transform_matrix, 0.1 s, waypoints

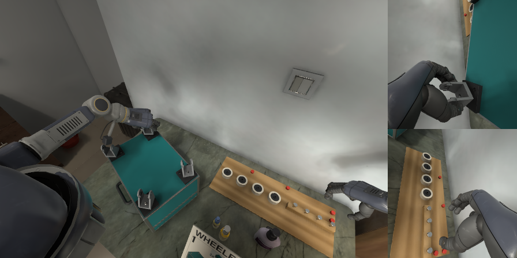R 458 -346 203, 0 -1 -100, 66 75 0, 57, tips 15 11 125, 23 82 126, 6 83 125, -10 40 66, -21 39 60. L 512 398 237, 46 18 -87, -35 94 0, 35, tips 15 -20 124, 24 -70 125, 6 -70 125, -10 -43 56, -22 -42 51. Base. Camera 107 29 781, 63 24 -74, 36 -93 0
right matrix: -0.753 0.658 0.004 0.458 0.658 0.753 -0.009 -0.346 -0.008 -0.004 -1.000 0.203; gripper: 0.057; thumb: 0.015 0.011 0.125; index: 0.023 0.082 0.126; middle: 0.006 0.083 0.125; ring: -0.010 0.040 0.066; little: -0.021 0.039 0.060
left matrix: -0.815 -0.349 0.462 0.512 -0.302 0.937 0.175 0.398 -0.494 0.004 -0.869 0.237; gripper: 0.035; thumb: 0.015 -0.020 0.124; index: 0.024 -0.070 0.125; middle: 0.006 -0.070 0.125; ring: -0.010 -0.043 0.056; little: -0.022 -0.042 0.051
base: 0.000 0.000 0.000

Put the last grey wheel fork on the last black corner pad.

right matrix: -0.755 0.655 0.002 0.458 0.655 0.755 -0.004 -0.346 -0.005 -0.002 -1.000 0.203; thumb: 0.015 0.010 0.125; index: 0.023 0.083 0.126; middle: 0.006 0.083 0.126; ring: -0.010 0.040 0.065
left matrix: -0.815 -0.349 0.462 0.512 -0.302 0.937 0.175 0.397 -0.494 0.003 -0.870 0.228; gripper: 0.021; thumb: 0.017 -0.046 0.117; index: 0.022 -0.058 0.122; middle: 0.005 -0.058 0.121; ring: -0.010 -0.043 0.055; little: -0.021 -0.042 0.050
base: 0.000 0.000 0.001
